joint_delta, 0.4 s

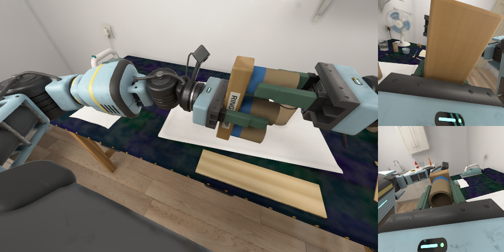R joints 96 43 -50 119 -55 35 -36, 447 -10 1120, -1 100 0, 100 1 -1, 42. L joints 113 45 -82 119 -18 18 -76, 446 -26 1060, 0 -100 0, -100 0 -1, 50. Torso joints 343. Base. Head 22 48. Camera 209 29 1242, 62 25 -74, 37 -93 0

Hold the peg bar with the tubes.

R500500500500500500500523 L500500500500500500500490
